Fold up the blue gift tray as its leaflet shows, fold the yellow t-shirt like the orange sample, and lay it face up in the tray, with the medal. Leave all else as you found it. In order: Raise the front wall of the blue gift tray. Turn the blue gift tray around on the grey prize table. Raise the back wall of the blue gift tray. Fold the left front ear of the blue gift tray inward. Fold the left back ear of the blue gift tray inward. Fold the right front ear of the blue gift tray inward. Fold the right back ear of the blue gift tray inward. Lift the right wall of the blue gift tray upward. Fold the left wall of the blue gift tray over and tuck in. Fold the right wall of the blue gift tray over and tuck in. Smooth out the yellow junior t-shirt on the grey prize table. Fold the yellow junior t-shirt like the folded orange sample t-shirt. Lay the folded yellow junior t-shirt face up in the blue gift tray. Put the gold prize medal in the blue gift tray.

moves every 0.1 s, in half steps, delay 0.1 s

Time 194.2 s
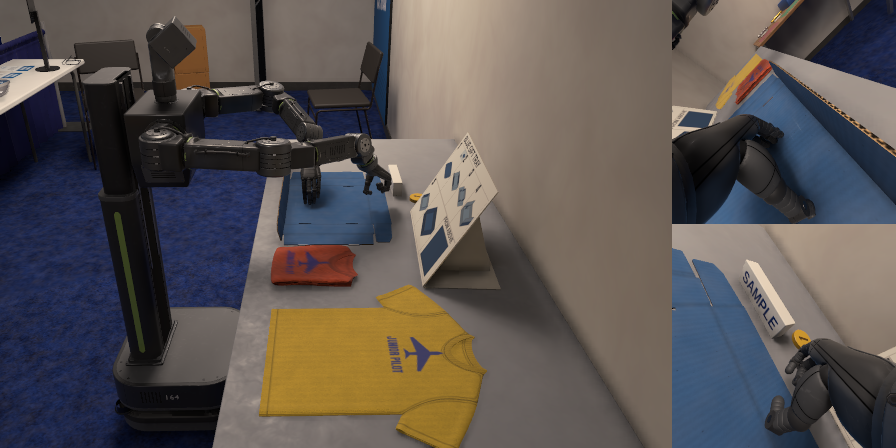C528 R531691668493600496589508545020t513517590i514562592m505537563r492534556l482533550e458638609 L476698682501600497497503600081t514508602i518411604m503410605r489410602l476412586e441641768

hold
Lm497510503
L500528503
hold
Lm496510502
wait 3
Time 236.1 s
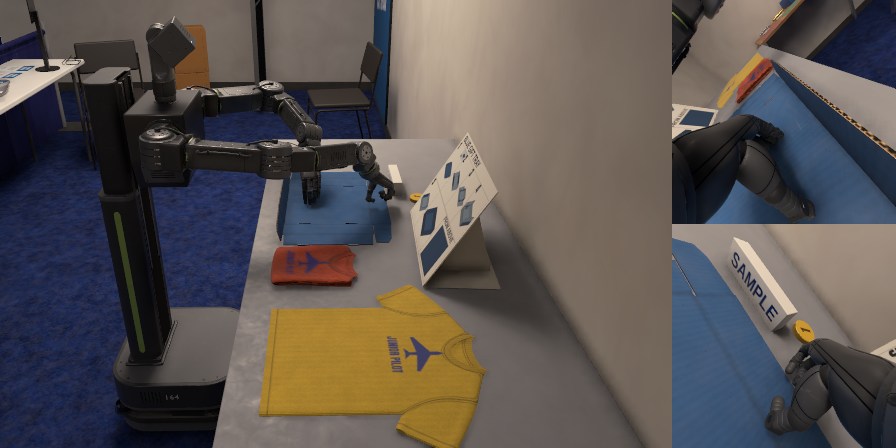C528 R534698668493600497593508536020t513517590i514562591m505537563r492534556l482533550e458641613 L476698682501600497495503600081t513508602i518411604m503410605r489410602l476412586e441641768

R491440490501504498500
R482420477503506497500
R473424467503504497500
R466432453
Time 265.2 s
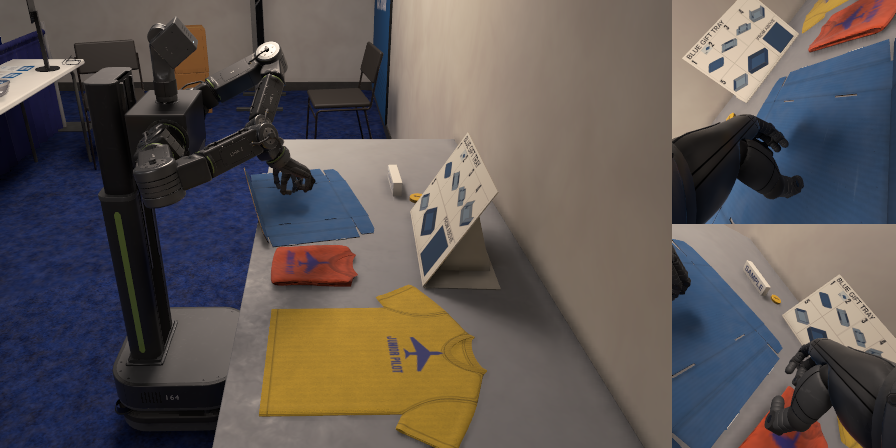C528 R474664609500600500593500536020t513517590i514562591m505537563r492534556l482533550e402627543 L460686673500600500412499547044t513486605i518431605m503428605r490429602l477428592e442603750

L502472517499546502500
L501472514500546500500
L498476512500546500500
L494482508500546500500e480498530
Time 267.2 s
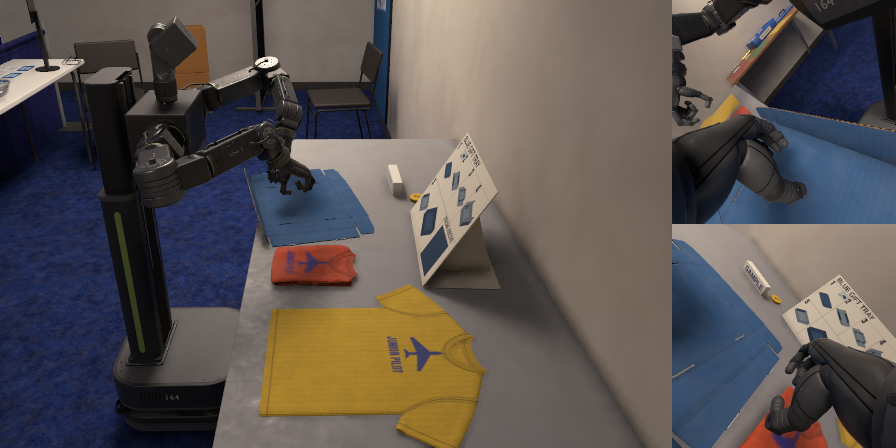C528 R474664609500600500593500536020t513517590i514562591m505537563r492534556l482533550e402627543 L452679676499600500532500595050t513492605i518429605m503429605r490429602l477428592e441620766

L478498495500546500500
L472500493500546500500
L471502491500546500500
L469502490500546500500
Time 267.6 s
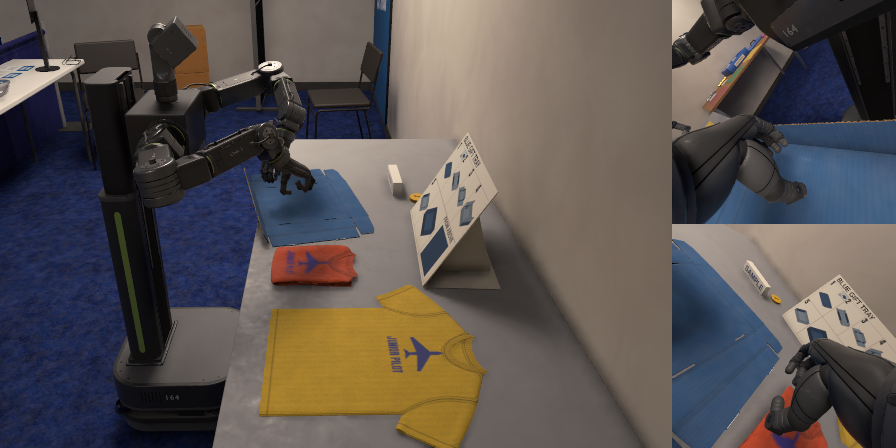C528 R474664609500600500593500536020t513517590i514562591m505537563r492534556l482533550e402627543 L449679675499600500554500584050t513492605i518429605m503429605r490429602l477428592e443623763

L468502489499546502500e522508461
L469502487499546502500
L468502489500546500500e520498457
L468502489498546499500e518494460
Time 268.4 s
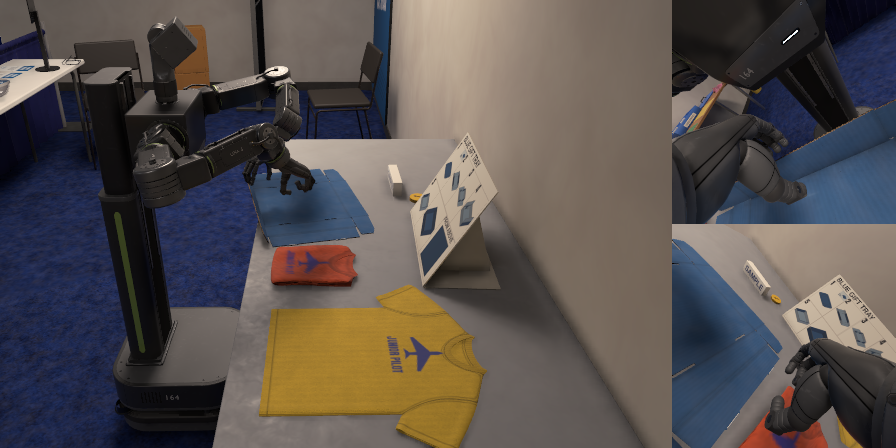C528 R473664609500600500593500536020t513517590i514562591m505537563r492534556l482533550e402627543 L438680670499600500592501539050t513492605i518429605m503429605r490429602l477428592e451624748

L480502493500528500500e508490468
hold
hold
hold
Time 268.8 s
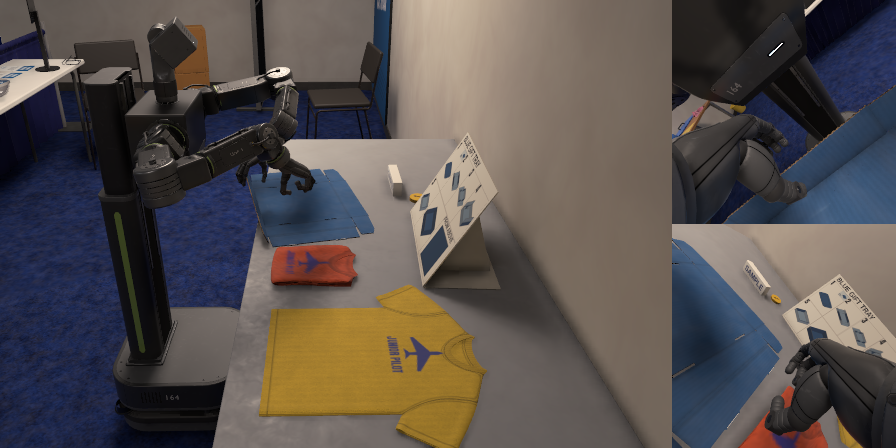C528 R473664608500600500593500536020t513517590i514562591m505537563r492534556l482533550e402627543 L435680669499600500597501524050t513492605i518429605m503429605r490429602l477428592e452623744

hold
L499498502
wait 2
L499498504
hold
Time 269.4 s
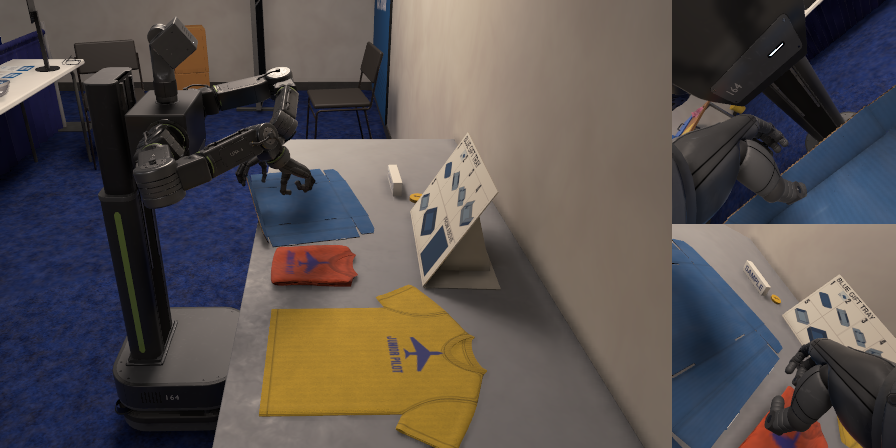C528 R473664609500600500593500536020t513517590i514562591m505537563r492534556l482533550e402627543 L435680669499600500597501524050t513492605i518429605m503429605r490429602l477428592e452623744

hold
hold
L494512501t500499500i500501500m500501500r500501500l500499500
L493526499t500494500i500507500m500507500r500507500l500505500
L493536499t500493500i500508500m500508500r500508500l500507500
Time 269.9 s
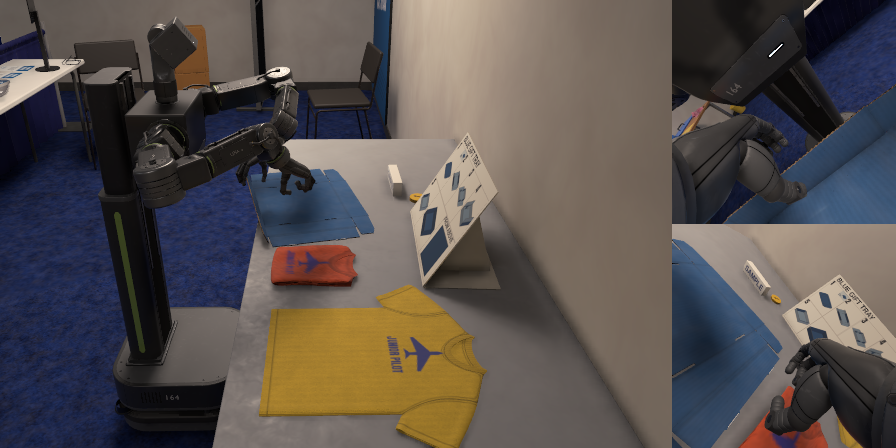C528 R473664609500600500593500536020t513517590i514562591m505537563r492534556l482533550e402627543 L435680669499600500597501524050t513492605i518429605m503429605r490429602l477427592e452623744

L493538499t500490499i500505500m500503500r500506500
L492536501498500499500t500499500m500502500r500501500l499498499e504514493
L492534501t500497500i500504500m500505500r500504500l500502499
L493522502t501490498i500507499m500504499l500505500
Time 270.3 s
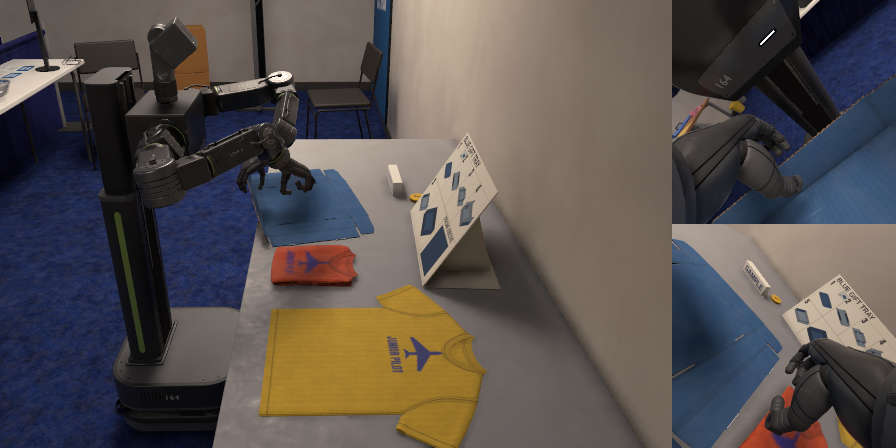C528 R474664609500600500593500536020t513517590i514562591m505537563r492534556l482533550e402627543 L434687669499600500597501524035t513484604i518436605m503436605r490436602l477432592e453627743

L496512502t502474493i500514497m500507498
Lt500501500i500501500m500501500l500503500
Lt499508502
hold
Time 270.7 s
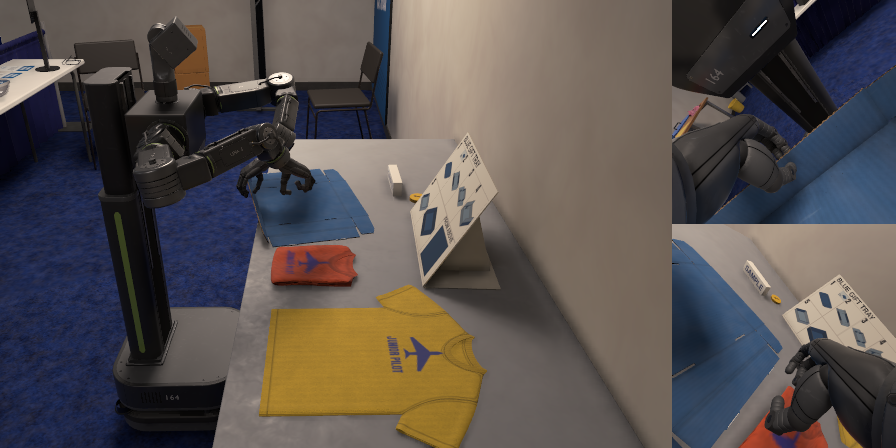C528 R474664609500600500593500536020t513517590i514562591m505537563r492534556l482533550e402627543 L433690669500600500597500524017t513472602i518445604m503441605r490440602l477438592e453628743

Lt500501501i500501500m500502500r500503500l500502500
Lt500496500i500504500m500505500r500505500l500505500
Lt500495500r500505500
Lt500496500i500504500m500505500r500505500l500505500
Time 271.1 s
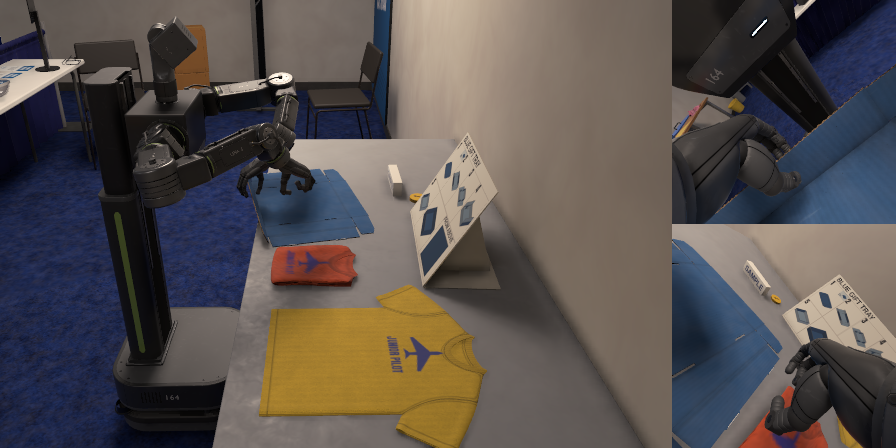C528 R473664609500600500593500536020t513517590i514562591m505537563r492534556l482533550e402627543 L433690669500600500597500524023t513478604i518443605m503443605r490442602l477440592e453628743

Lt500497500i500504500m500505500r500505500l500505500
Lt500496500i500504500m500505500r500505500l500505500
Lt500496500i500504500m500505500r500505500l500505500
Lt500496500i500504500m500505500r500505500l500505500
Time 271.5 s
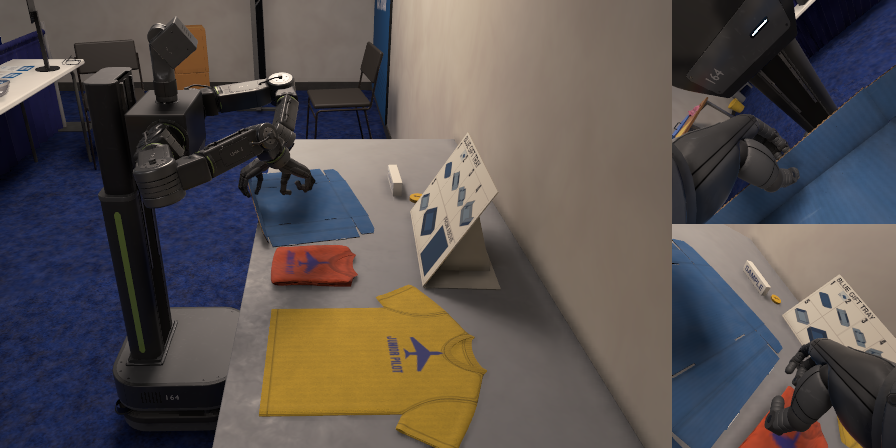C528 R474664609500600500593500536020t513517590i514562591m505537563r492534556l482533550e402627543 L433690669500600500597500524011t513473604i518449605m503449605r490449602l477448592e453628743

Lt500496500i500504500m500505500r500506500l500505500
Lt500496500i500505500m500505500r500506500l500499500
Li500505500m500505500
Lt500501500i500505500r500501499
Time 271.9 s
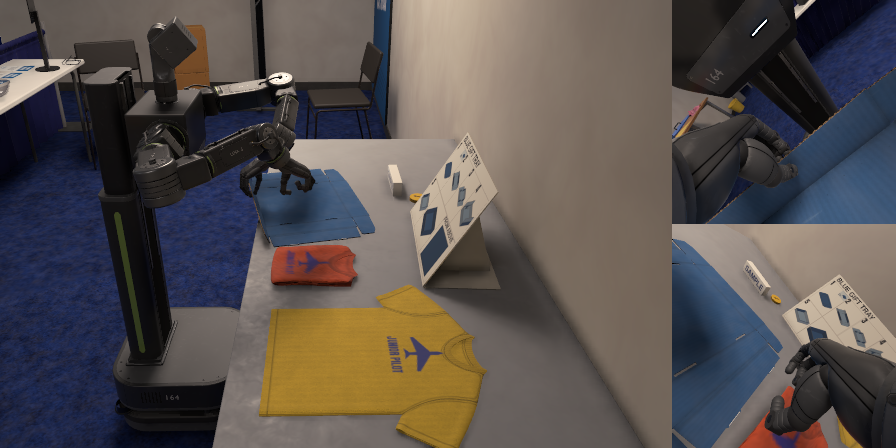C528 R473664609500600500593500536020t513517590i514562591m505537563r492534556l482533550e402627543 L433690669500600500597500524003t513470605i518453605m503455605r489455603l476451592e453628743

Lt500493498i500502499m500502499r500503499l500501500
Lt502481492i499507496m501503497r501504498
Lt503471486i499511494m501506496
Lt504471485i499513493m501507495r501505498l501502499
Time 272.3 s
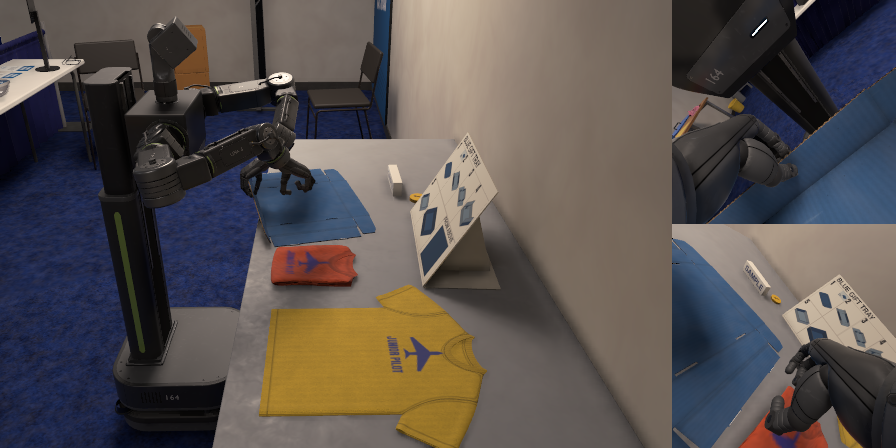C528 R474664609500600500593500536020t513517590i514562591m505537563r492534556l482533550e402627543 L433690669500600500597500524000t513468604i517456605m504456605r489455603l477450592e453628743

Lt504473486m500508495r501506497
Lt503474487
hold
Lm501508496r500505498
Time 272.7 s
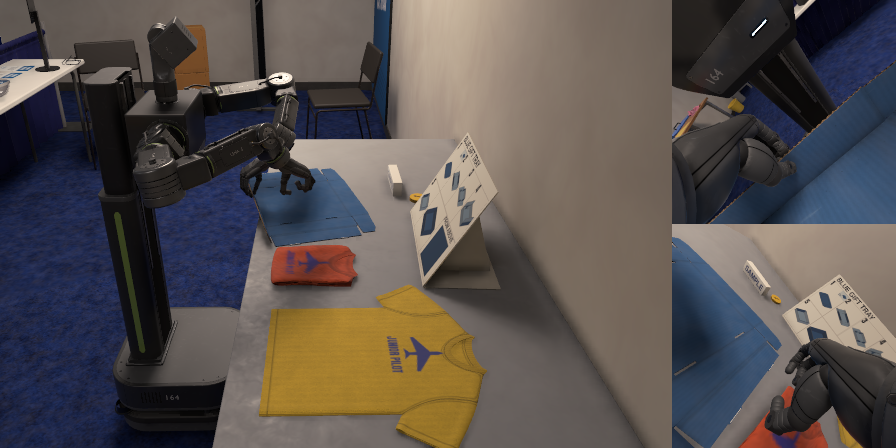C528 R473664609500600500593500536020t513517590i514562591m505537563r492534556l482533550e402627543 L433690669500600500597500524000t513466604i517456605m503456605r490456603l477452591e453628743

hold
hold
L497498497500490500500
L497498495500482500500
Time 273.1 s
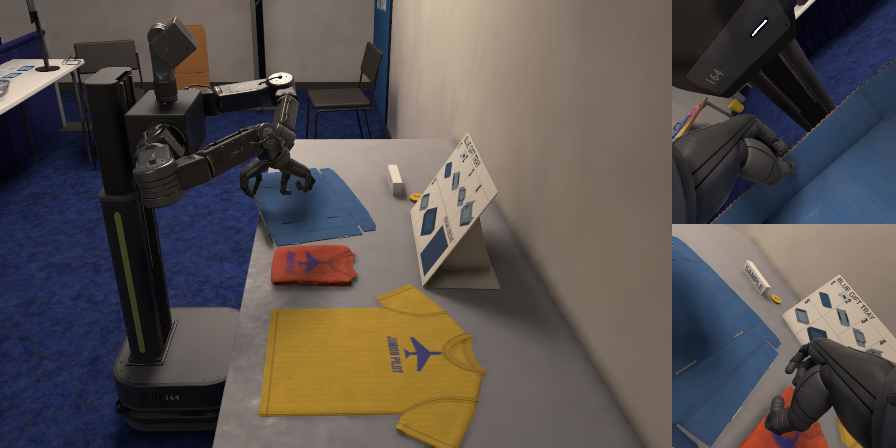C528 R474664609500600500593500536020t513517590i514562591m505537563r492534556l482533550e402627543 L433690669500600500597500524000t513466604i517456605m504456605r489456603l477452591e453628743

L498498493500474500500
L498498493500472500500r502506497
L499498492498472499500
L500500490498472499500
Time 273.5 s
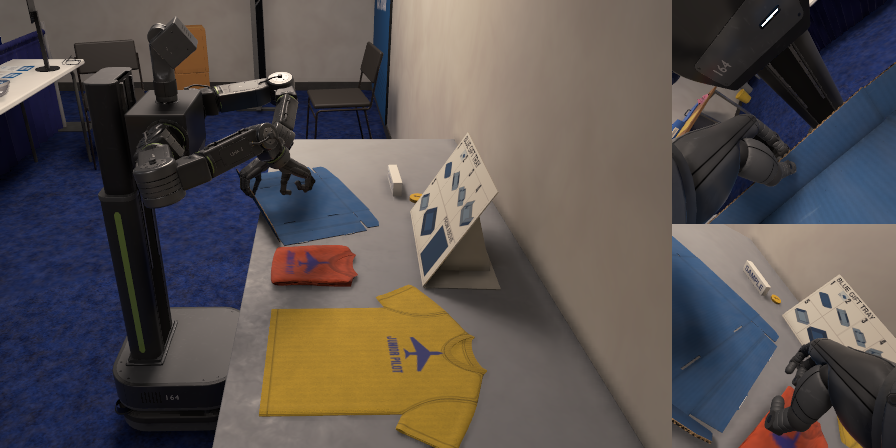C528 R474664609500600500593500536020t513517590i514562591m505537563r492534556l482533550e402627543 L433690668500600500593500536000t513466604i517456605m504456605r489456603l477452591e452627744

L502500486498472499500e497490503
L503498481500472500500t503475487i499515493r500504498l500499500
L504498480500472500500
L505498481500472500500
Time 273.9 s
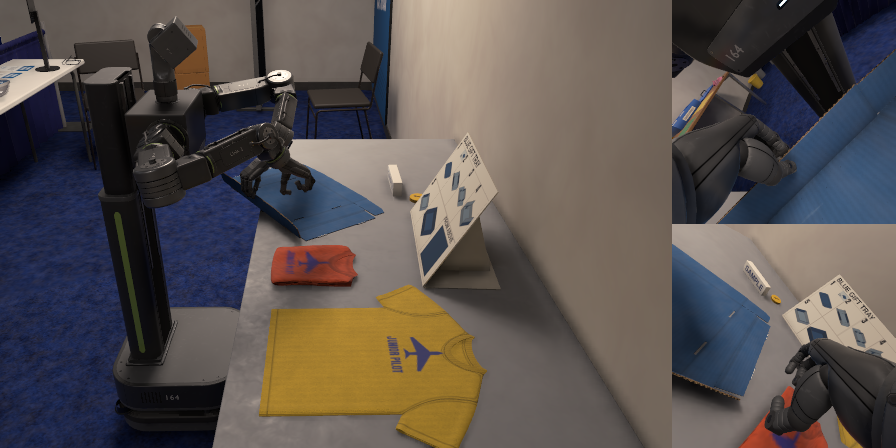C528 R474664609500600500593500536020t513517590i514562591m505537563r492534556l482533550e402627543 L434690665500600500586500551000t513466604i518455605m504456605r490456602l478452591e452626745

L507498482497472500500
L508498481497472500500i497513494
L510500482498472499500
L510500482500472500500
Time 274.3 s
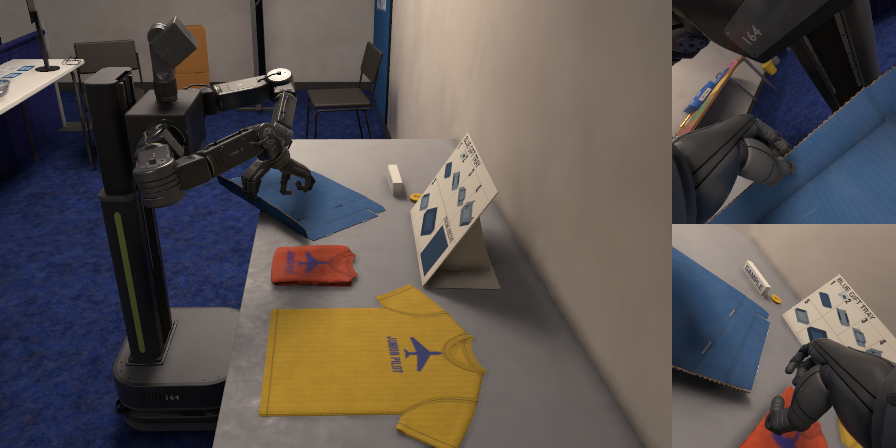C528 R474664609500600500593500536020t513517590i514562591m505537563r492534556l482533550e402627543 L435690661500600500577500564000t514466604i520456605m504456605r489455602l478451591e452625745

L511500481500472500500e499484492
L512500479500472500500e500484487
L515498479498472499500e499482489
L518498478498472499500e500486487
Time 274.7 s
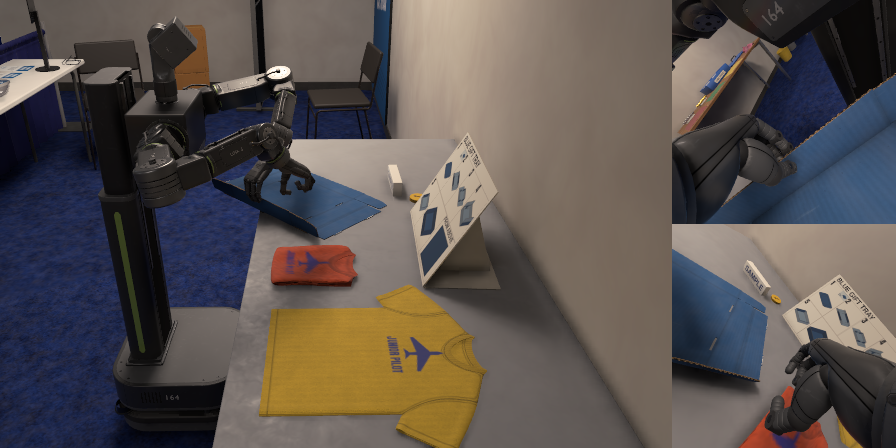C528 R473664609500600500593500536020t513517590i514562591m505537563r492534556l482533550e402627543 L437690658500600501565500576000t514467604i521457604m504456605r489455603l478451591e452622743

L518500481497472500500r502507497e499484489
L517500483497474500500e499484489
L512500489500480500500e499488492
L505498494500490500500e500494497
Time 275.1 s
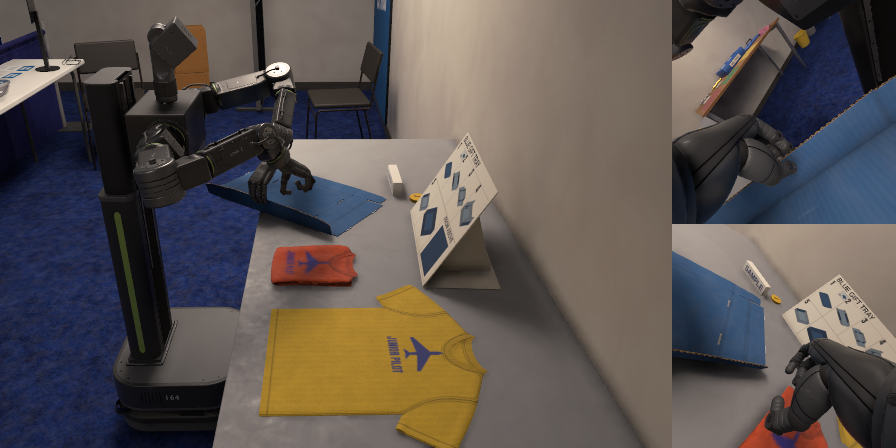C528 R474664609500600500593500536020t513517590i514562591m505537563r492534556l482533550e402627543 L441690654500600500552500585000t514467604i522457604m504456605r490454603l478450591e452619741

hold
L499500502i495512493r500506497l501500500
hold
Ll499500500
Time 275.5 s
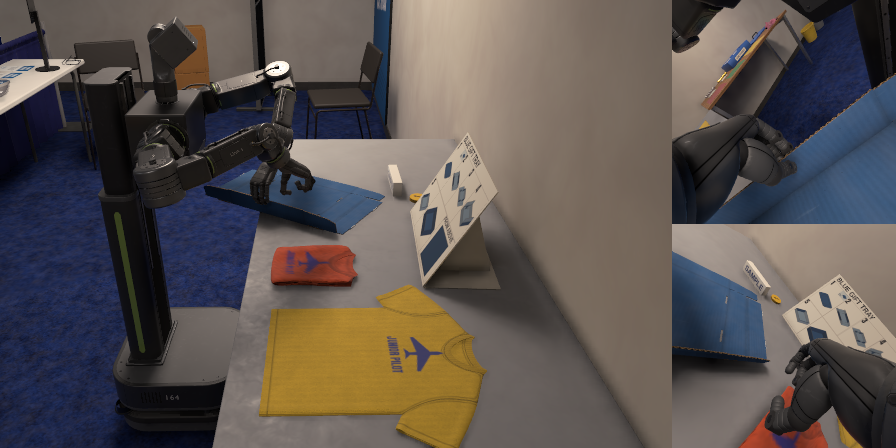C528 R474664609500600500593500536020t513517590i514562591m505537563r492534556l482533550e402627543 L442690653500600500548500588000t514467604i521457605m504456605r490455603l478450591e452618741

hold
hold
L496500502
hold
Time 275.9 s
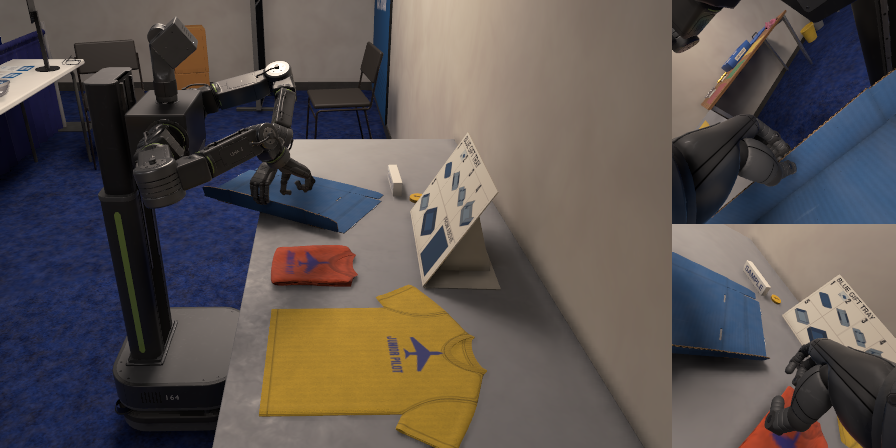C528 R474664609500600500593500536020t513517590i514562591m505537563r492534556l482533550e402627543 L442690653500600500548500588000t513466604i518456604m504456605r490455602l477450591e452618741

hold
hold
L509500495500488500500
L520500488500478500500
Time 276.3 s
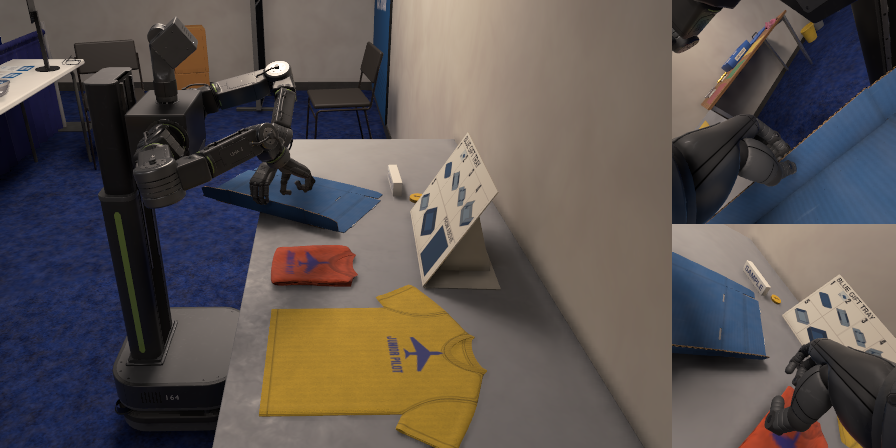C528 R474664609500600500593500536020t513517590i514562591m505537563r492534556l482533550e402627543 L441690653500600500548500588000t513466604i518456604m504456605r490455602l477450591e452618741

L528500485500472500500
L531500484498472499500t504474487i498512495m500509495r501506497
L533500486498470499500
L534500487498470499500
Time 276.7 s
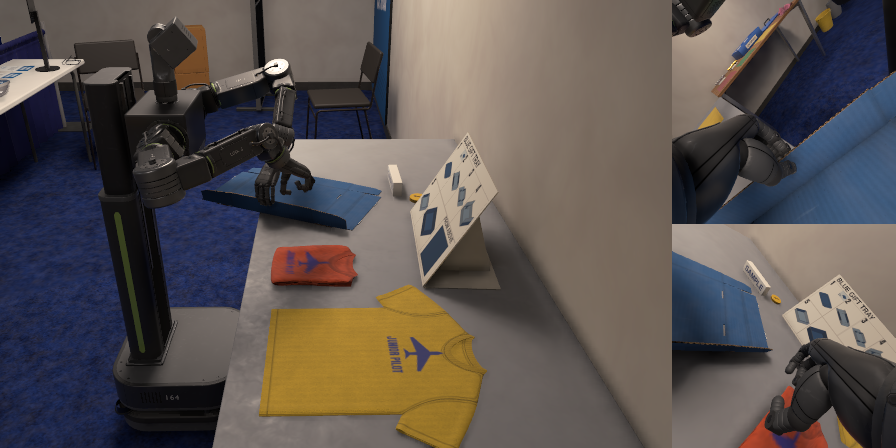C528 R473664608500600500593500536020t513517590i514562591m505537563r492534556l482533550e402627543 L446690650500600500536500593000t513466604i517456604m505456605r490455602l477450591e451616739

L533500488500470500500
L533500488498470499500
L533500491498470499500
L534498494498472499500e496482486
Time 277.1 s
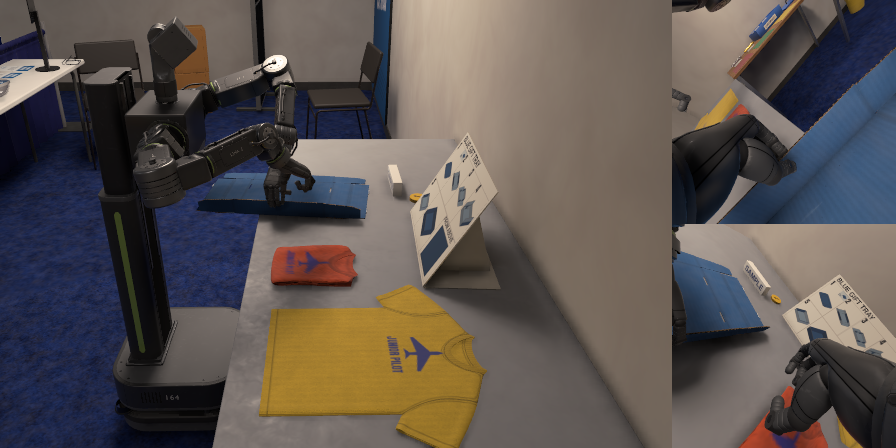C528 R473664609500600500593500536020t513517590i514562591m505537563r492534556l482533550e402627543 L453690648500600500517500599000t514466604i515456605m505456605r490456601l477450591e451611735

L535498495500472500500t503476487i502513494m499510495r500503499e498490490
L537498497500470500500e499494492
L535498498500470500500e499496494
L535498498498470499500i500514493m501508496r501504498e501498496
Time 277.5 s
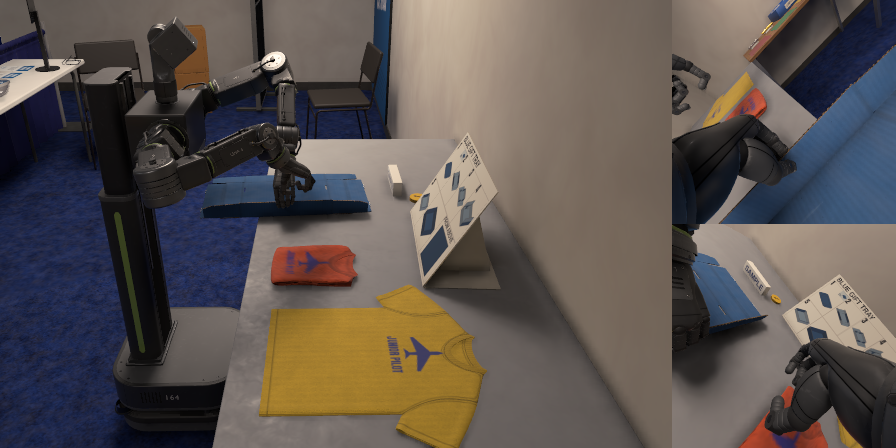C528 R474664609500600500593500536020t513517590i514562591m505537563r492534556l482533550e402627543 L459690647499600500499500600000t514465603i517455605m502456605r489457602l477450591e450609734

L534498500498472499500e501500496
L536498501500472497500e501502498
L536500504500472497500e501504498
L537498505500470500500t501477489i499516493r500502499e503512503
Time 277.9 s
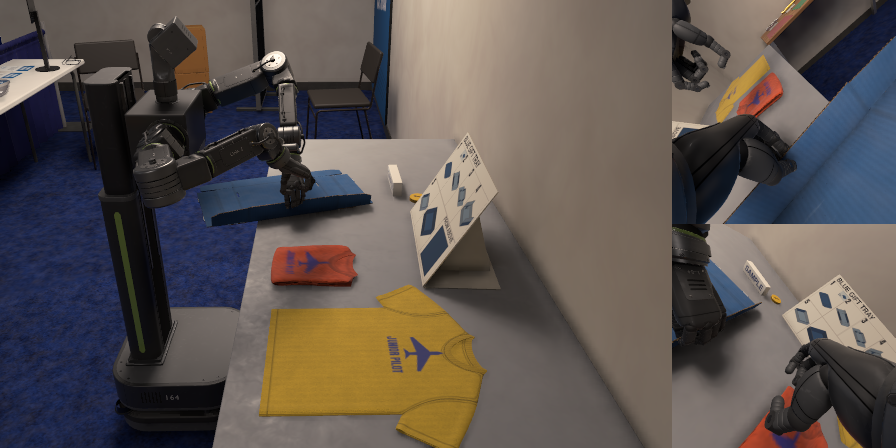C528 R474664609500600500593500536020t513517590i514562591m505537563r492534556l482533550e402627543 L465690646500600500484500599000t515465603i517454605m502457605r490457601l477450591e450609734

L536498507500470500500e505518507
L538498508500470500500e507522511
L536500509500470497500e505516507
L535500511500472497500t500477487m502508495e502506501
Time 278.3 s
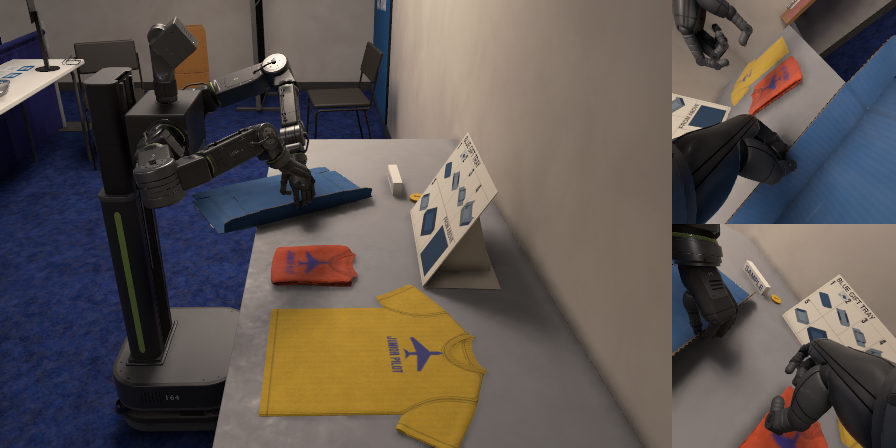C528 R474664609500600500593500536020t513517590i514562591m505537563r492534556l482533550e402627543 L472690647499600500465500594000t515465604i517455605m502457605r490457601l477450591e451613735

L534498513498472499500
L535498514500472500500
L537498515500470500500
L537498518501470498500
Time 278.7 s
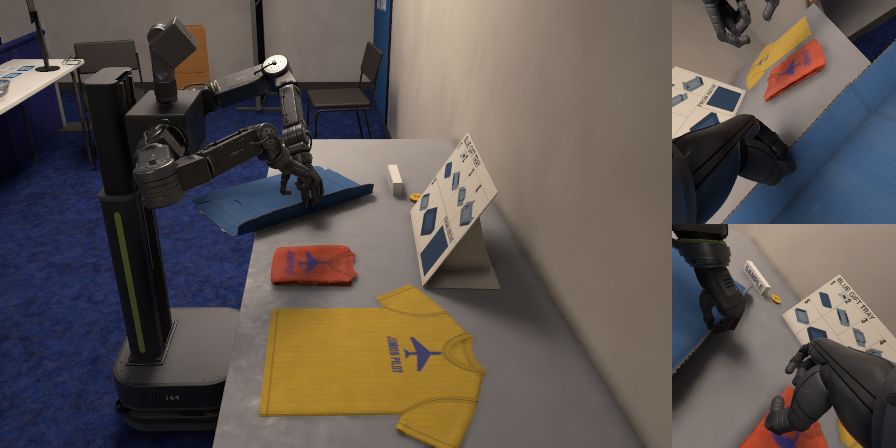C528 R473664608500600500593500536020t513517590i514562591m505537563r492534556l482533550e402627543 L478690649499600500452500587000t514465603i517455605m502457605r490457601l477450591e451613735

L539498519500470497500t500477488
L537498521500472497500
L536500522498472499500
L538500524500470500500
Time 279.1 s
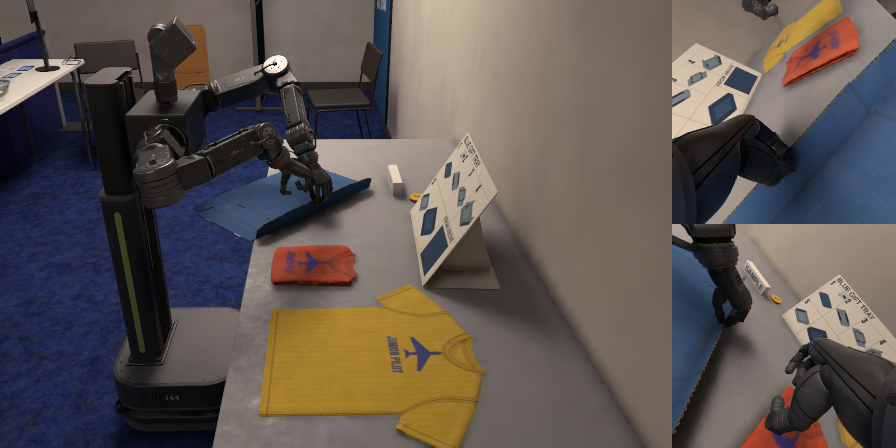C528 R473664609500600500593500536020t513517590i514562591m505537563r492534556l482533550e402627543 L485690652500600500437500578000t514465603i517455605m502457605r490457601l477450591e451613736

L539498525500470500500t499477489r500502500
L541498526500470500500e501500496
L544498529501470498500
L544498529501472498500m503509494r501504499
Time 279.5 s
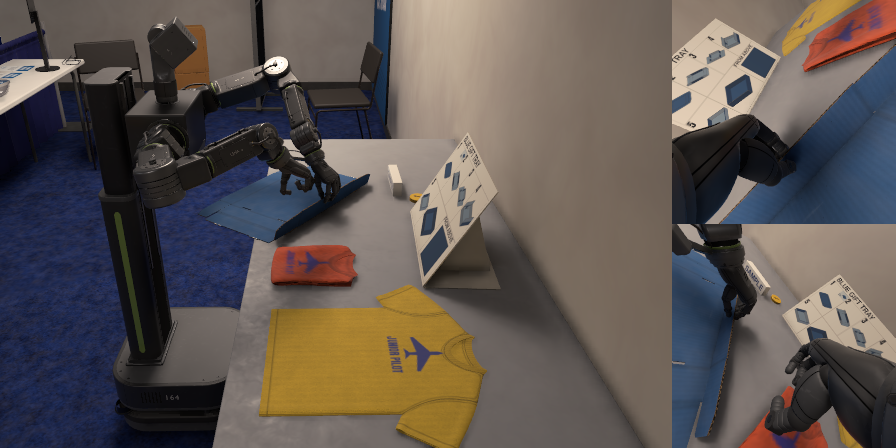C528 R474664609500600500593500536020t513517590i514562591m505537563r492534556l482533550e402627543 L493690656499600500423500564000t513466604i517455605m502457605r489457602l477450591e451614736

L544498529501472498500
L543498530498472499500
L541498532498470499500
L537498533500470500500
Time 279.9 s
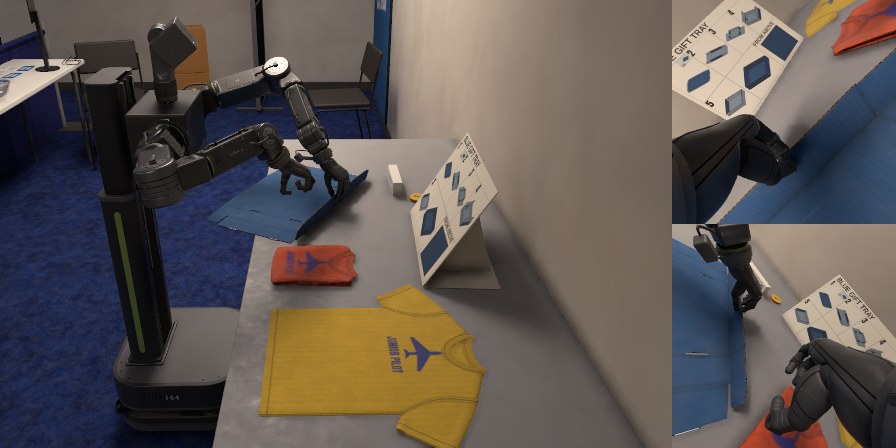C528 R474664609500600500593500536020t513517590i514562591m505537563r492534556l482533550e402627543 L500690661500600500414500552000t513466604i517456605m507456604r490457603l477450591e452614736

L537498533501470498500
L534498534501472498500
L534500534500472497500e501500496
L533500535498470499500
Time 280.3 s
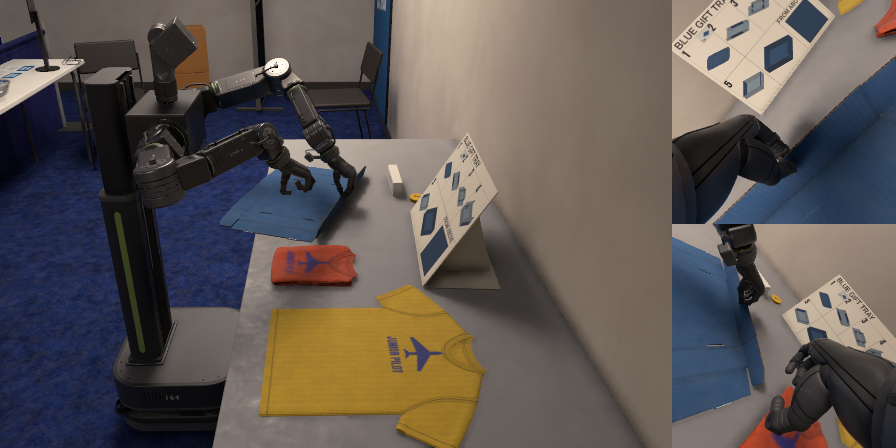C528 R474664609500600500593500536020t513517590i514562591m505537563r492534556l482533550e402627543 L507690666500600500407500536000t513466604i517456605m507457604r490457603l477450591e452615736

L529498537500470500500t499475487i499513493m497510494r501505498
L525498539500470500500
L521500538500470500500t500475487i498512494
L518500538501470498500t500474487i494509496m498510495
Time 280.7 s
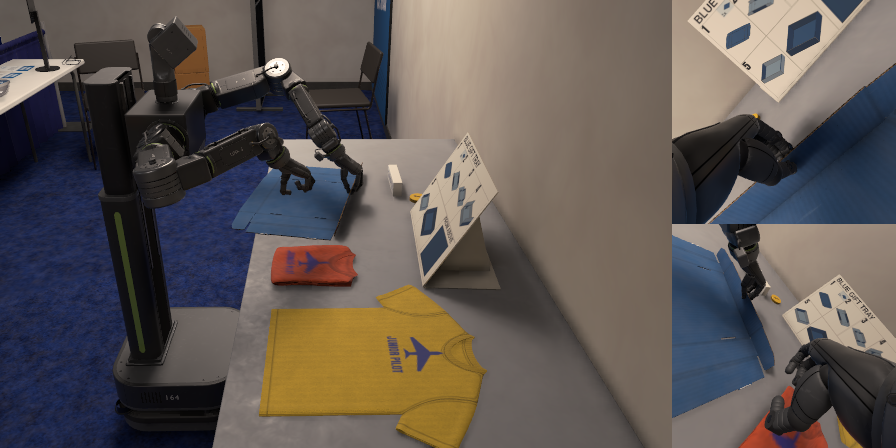C528 R473664608500600500593500536020t513517590i514562591m505537563r492534556l482533550e402627543 L512690672500600500402500519000t513467604i522457604m506457604r490456603l477450591e452615736

L515500538501472498500
L513500537501474498500t501474487i496510495m500509495r501507497
L508500528500480500500t503475487i499512494m502508496
hold
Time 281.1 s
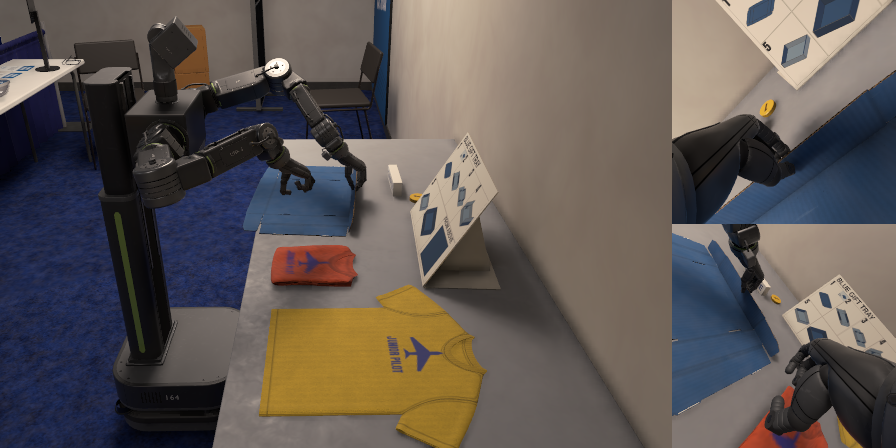C528 R473664608500600500593500536020t513517590i514562591m505537563r492534556l482533550e402627543 L515690679500600500400500502000t511467604i517457605m502456605r490455603l477450591e452616737

Lt504475487m501509495r501508496
hold
hold
Lt501487495i499506498m499505498r500504498
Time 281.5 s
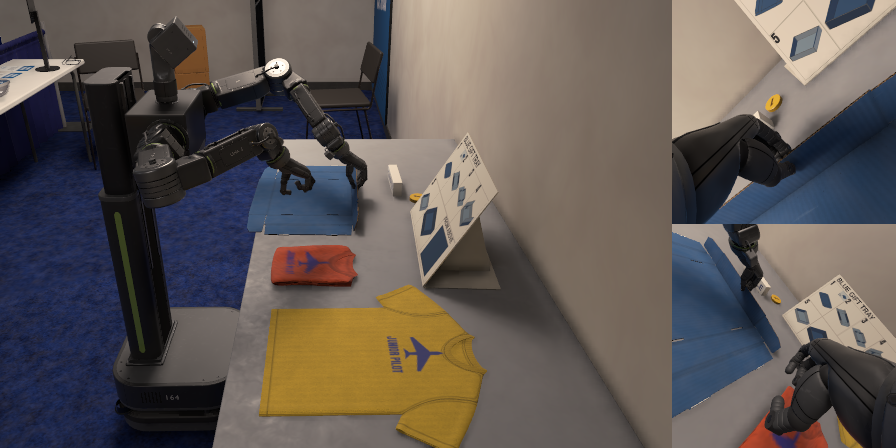C528 R473664609500600500593500536020t513517590i514562591m505537563r492534556l482533550e402627543 L516690680500600500400500497000t512467604i519457605m504456605r490455603l477450591e452616737

Lt499500500i499500500m498500500r500500501
Lt500501500i500499500m499499500r500499500l500499500
Lt500501500i500498500m500498500r500498500l500498500
Lt500501500i501498500m500498500r500497500l500497500
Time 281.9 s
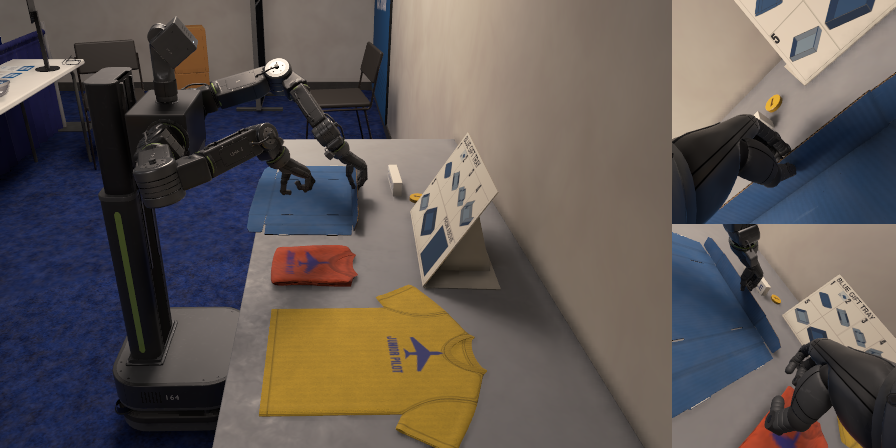C528 R474664609500600500593500536020t513517590i514562591m505537563r492534556l482533550e402627543 L516690680500600500400500497001t511469604i518456605m503455605r490454604l477450591e452616737

Lt500502500i500497500m500497500r501497500l500496500
Lt501509500i500492500m500491500r501491499l500491500
Lt501514500i499486500m500488499r500486499l500489501
Lt501513500i499485500m500487500r500489499l500487501
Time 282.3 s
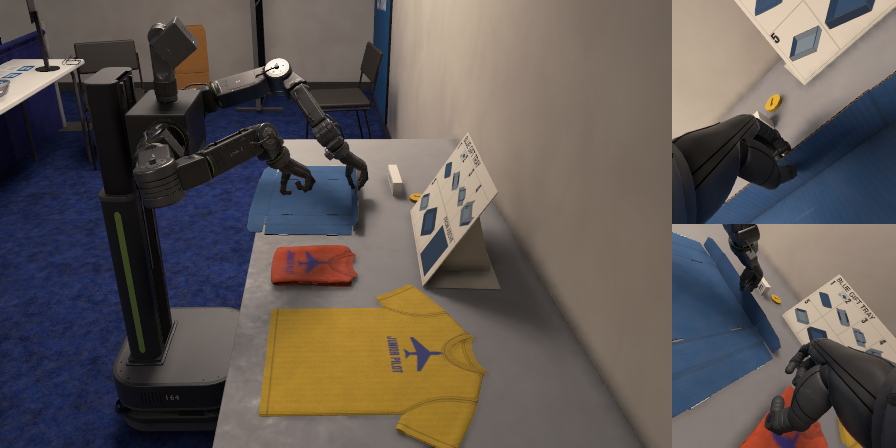C528 R474664609500600500593500536020t513517590i514562591m505537563r492534556l482533550e402627543 L516690680500600500400500497008t511472604i519452605m503451605r490450604l477445591e452616737

Lm500490500r499492499l500493500
Lr500496499l500498500
hold
Lr500499500l500501500
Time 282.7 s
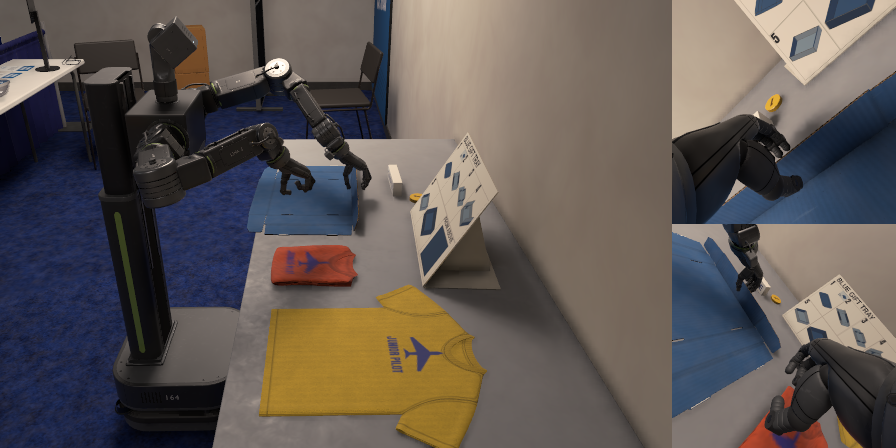C528 R474664609500600500593500536020t513517590i514562591m505537563r492534556l482533550e402627543 L516690680500600500400500497035t512484604i518437605m503437605r490437602l477434592e452616737

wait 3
L502480501t500506500i500494500m500494500r500494500l500494500e497488497
L502462501498502499500t500512500i500488500m500489500r500488500l500489499e493476499
L499452507498508499500t500516500i500484500m500484500r500484500l500486497e490472509
L493456515500514500500t500518500i500486501m500483500r500484500l499486495e487480525
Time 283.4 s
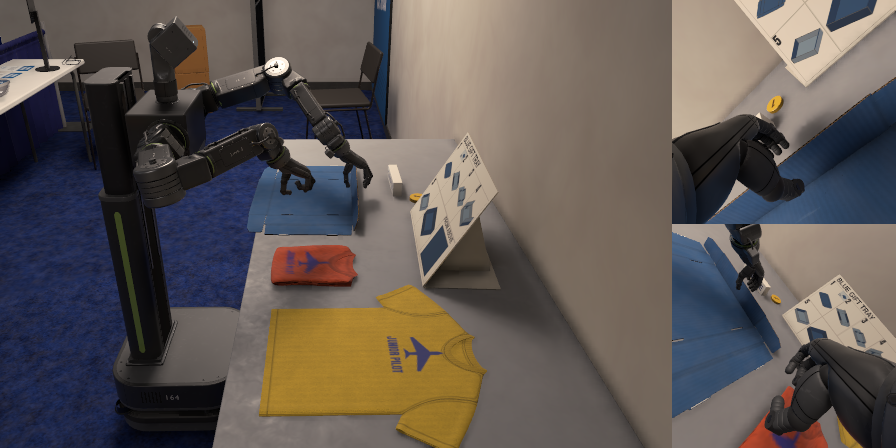C528 R474664609500600500593500536020t513517590i514562591m505537563r492534556l482533550e402627543 L516687680500600500400500497047t512490604i518431605m503431605r490431602l477428592e451614737

L487468525500524500500t501515499i500488500m500485500r500487500l499488495
L479478535500534500500
L475484539500540500500i500495499r500495500
L474484541500542500500
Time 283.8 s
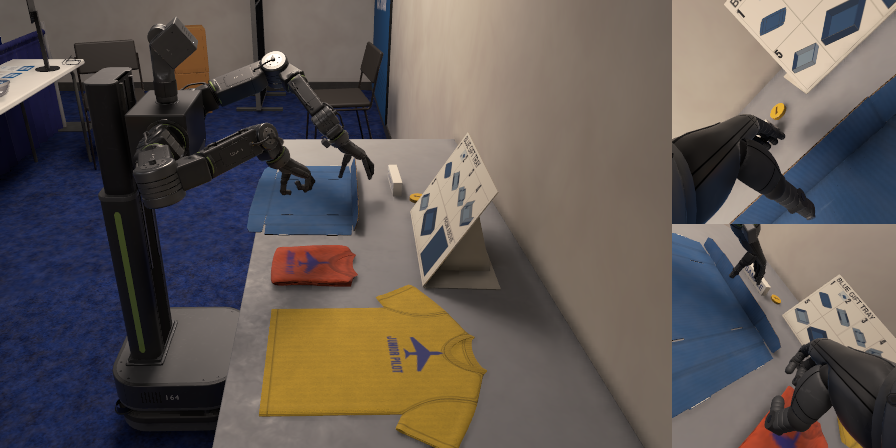C528 R474664609500600500593500536020t513517590i514562591m505537563r492534556l482533550e402627543 L515681683500600500401500510081t513509604i518414605m503412605r490413603l476413586e449611744

L474486541500542500500
L475486539500542500500e474502559
L481490539500542500500e476504550
L487494534500542500500
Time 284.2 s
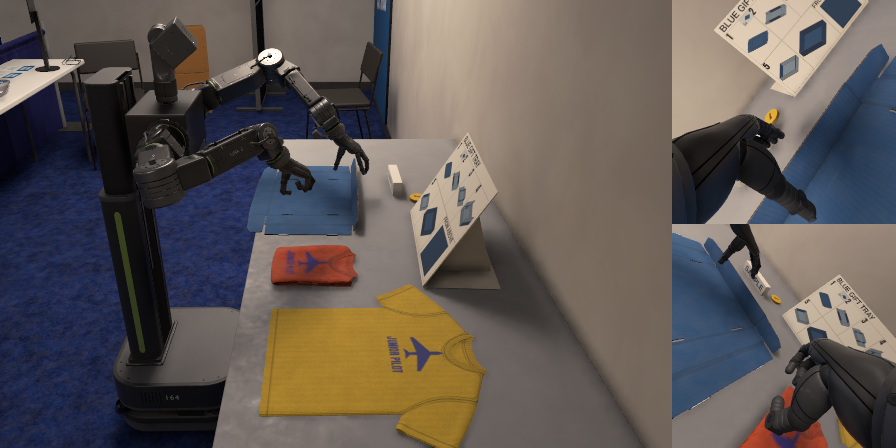C528 R473664609500600500593500536020t513517590i514562591m505537563r492534556l482533550e402627543 L510679690501600500406501535081t513510603i518413605m503411605r490410603l476412586e444611755

L496496530500542500500
L501498527500542500500
L502498525499542502500
L501500527500542500500
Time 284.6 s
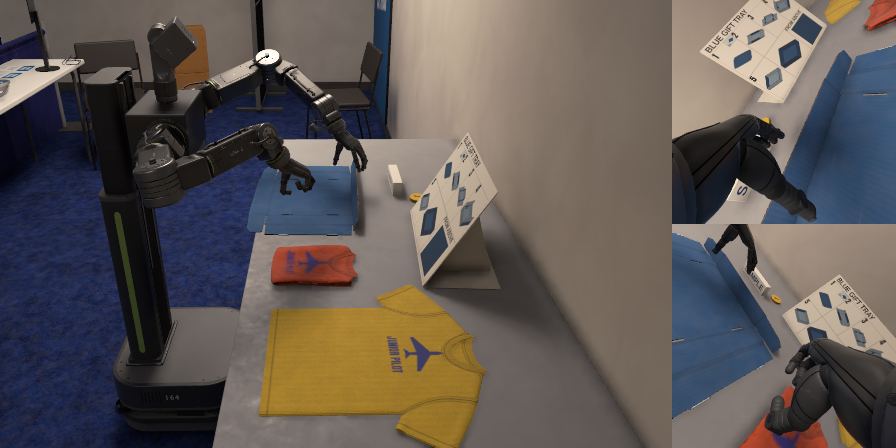C528 R473664609500600500593500536020t513517590i514562591m505537563r492534556l482533550e402627543 L509678695501600500418500557081t513510603i518413605m503411605r490410603l476412586e441614762

L500500526500542500500
L500500526500542500500
L501500524500542500500
L501500524498540499500
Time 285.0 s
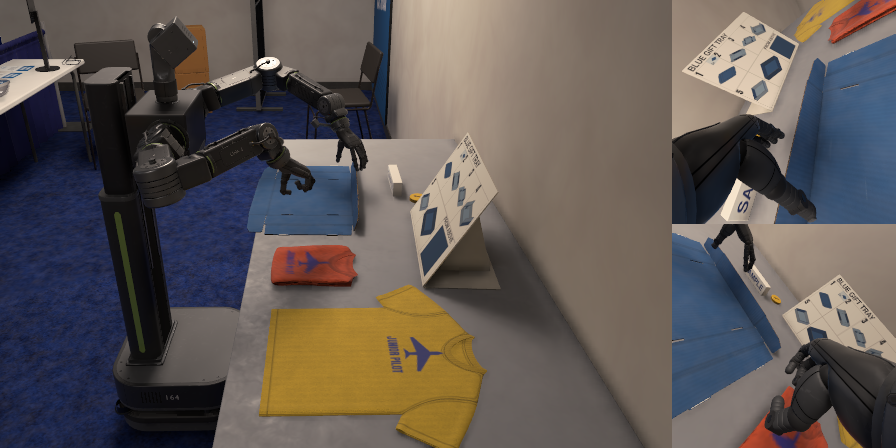C528 R473664609500600500593500536020t513517590i514562591m505537563r492534556l482533550e402627543 L510678700500600500438500578081t513510603i518413605m503411605r490410603l476412586e440623767

L500500518498528499500
hold
L497498503500506500500
hold
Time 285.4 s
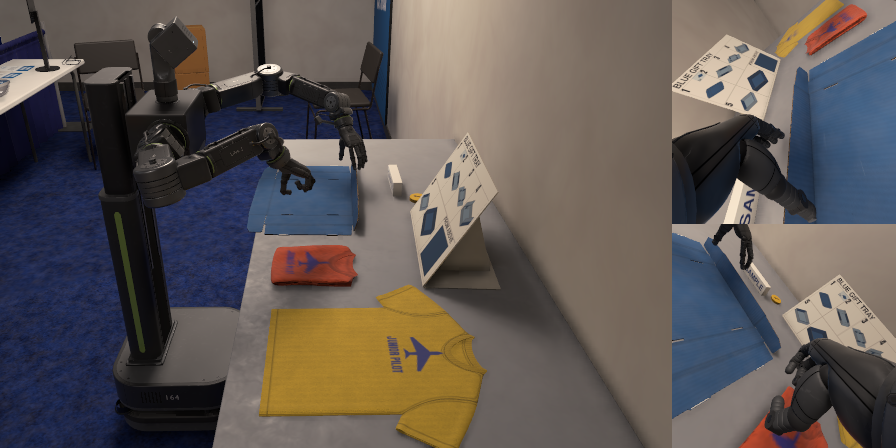C528 R474664609500600500593500536020t513517590i514562591m505537563r492534556l482533550e402627543 L510678703500600499450501587081t513510603i518413605m503411605r490410603l476412586e440626768

hold
hold
B499500500
B493503499
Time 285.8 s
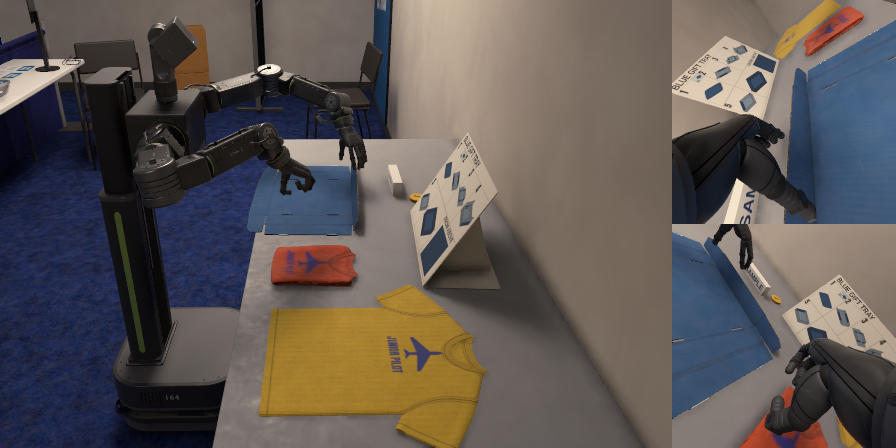C528 R474664609500600500593500536020t513517590i514562591m505537563r492534556l482533550e402627543 L510678703500600499451501587081t513510603i518413605m503411605r490410603l476412586e440626768

B481508498
B467514497
B456518497
B449521496
